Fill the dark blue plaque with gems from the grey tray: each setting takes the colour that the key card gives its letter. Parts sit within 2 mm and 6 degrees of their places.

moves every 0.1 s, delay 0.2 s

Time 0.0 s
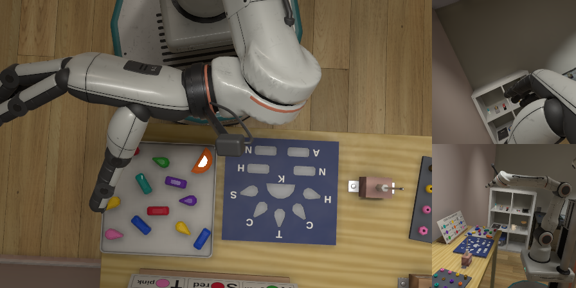C587 R451652250433540438426470561136t521485675i530648677m506649678r482650673l460647646e492648371

hold
R500502500
R500509500e500509500
R500518500e500518500
R499523500e500522500
R499523500e500521501
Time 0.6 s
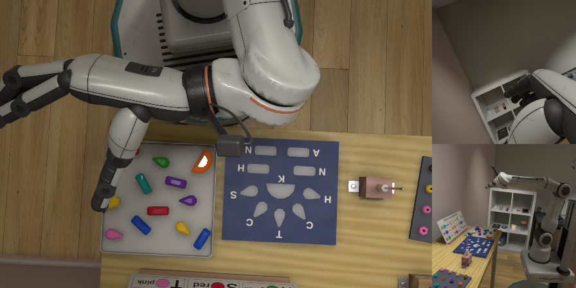C587 R451655250433540438426470561136t521485675i530648677m506649678r482650673l460647646e492649371

R500522501e500521500
R500516501e500521500
R500507500e500514500
hold
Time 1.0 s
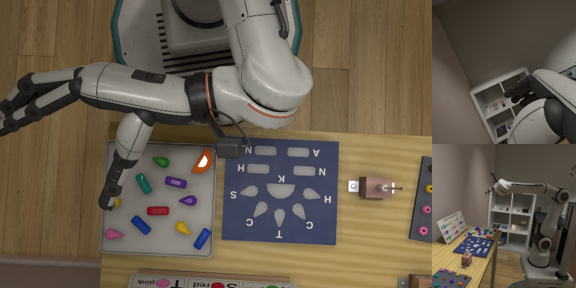C587 R451665250433540438426470561136t521485675i530648677m506649678r482650673l460647646e492658371

hold
hold
hold
hold
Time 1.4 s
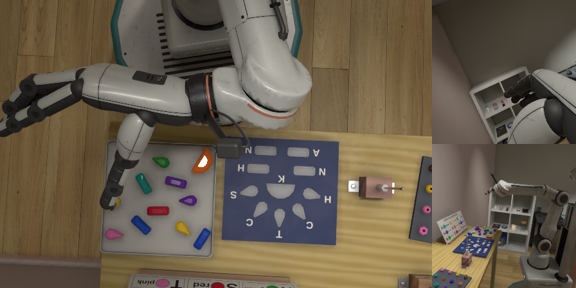C587 R451666250433540438426470561136t521484675i530648677m506649678r482650673l460647646e492662371

Ri499500500m500493500r500499500
Ri496500500m500459494r500474501l501492504
Ri494500500m501425465r501432485l504456508
Ri493500499m503428440r503413443l509416484
Rm504458438r503440428l509420443
Rm502487463r502478441l506459436
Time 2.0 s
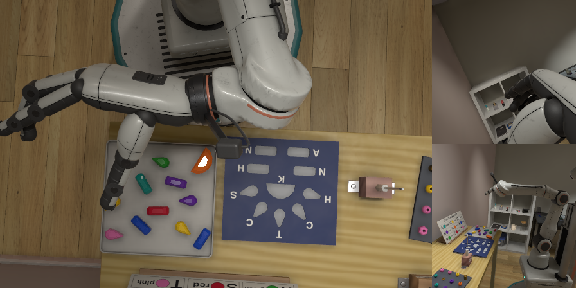C587 R451666250433540438426470561120t521485675i526648677m505604669r482617672l462632652e492662371

Rl501494461
R499500500m500499496l500502485
Rt500502500i500499500r501500497l501500493
R501503500500499499500t500507501i500494500
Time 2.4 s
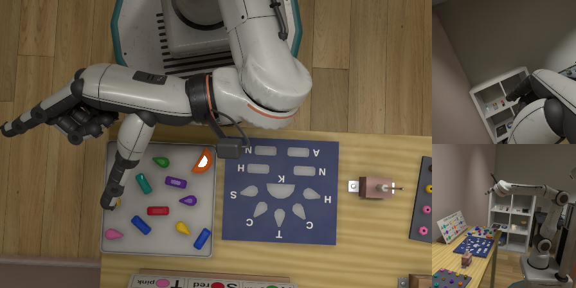C587 R451666250433540438426470561097t521484675i522643678m509562607r485557597l469555591e492662371

R503506499501499498500t500512501i500491500r500500499
R506511498502498497500t500515501i500492499
R510517496502497495500t500513500i500491499
R513523495503495493500t500512500i500489500
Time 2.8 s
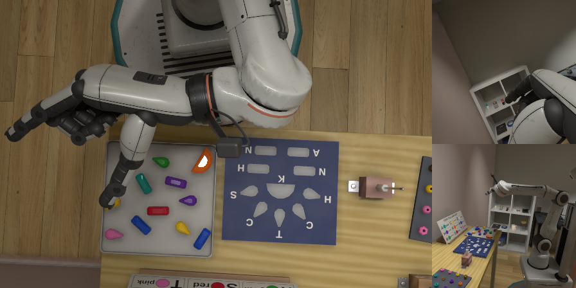C587 R452667250434541438425471560086t522492676i522636679m509562606r486557594l470555585e492662371

R516528494504494492500t500512500i500488500
R518531494506493491500t500513500i500488500
R520534492507491490500t500511500i500489500
R522537491507490489500t500510500i500488500
